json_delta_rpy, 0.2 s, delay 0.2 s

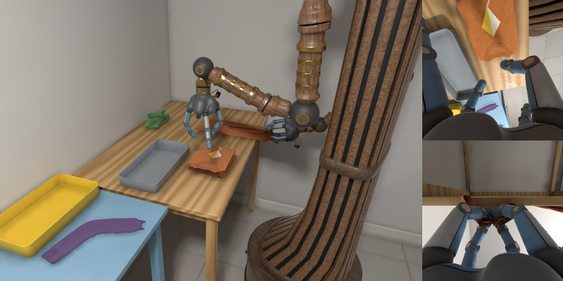R 377 -164 820, 89 31 -34, -1 75 67, 10, tips 0 -16 175, 13 -2 174, -2 13 174, -12 1 173. L 418 343 994, 0 0 -100, -65 -76 0, 54, tips 0 37 179, 146 0 157, 0 -37 178, -142 0 161. Base. Camera -337 1236 1580, 55 -69 -47, -78 -63 2

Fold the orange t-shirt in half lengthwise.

{"right": {"position": {"x": -13.0, "y": -4.5, "z": 3.3}, "rotation": {"roll": -0.6, "pitch": 1.2, "yaw": 0.0}, "grip": 0.00, "ring": {"ring_x": 1.0, "ring_y": 0.3, "ring_z": 0.2}}}
